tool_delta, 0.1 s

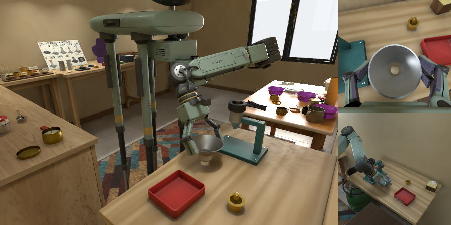R 111 352 570, 34 81 -48, -82 0 -58, 107. Camera 417, -1 38 93, 100 2 0

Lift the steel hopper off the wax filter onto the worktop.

R500500502500500500491
